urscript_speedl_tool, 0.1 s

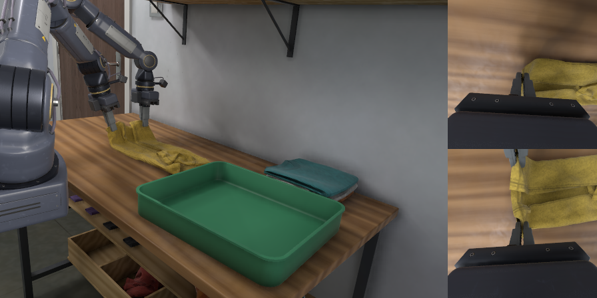R -356 324 1177, 23 96 18, 72 -4 -69, 4. L -267 324 1268, 0 100 -6, 72 -4 -69, 4. Base. Camera 392, 3 30 95, 100 -8 0

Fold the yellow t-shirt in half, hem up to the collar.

speedl(in_tool([0.016, 0.075, -0.058, 0.05, 0.07, 0.01]), a=5) # right
rq_move(255) # right
speedl(in_tool([0.001, 0.071, -0.060, 0.10, 0.14, 0.01]), a=5) # left
rq_move(255) # left
set_base([0.000, 0.000, 0.00])
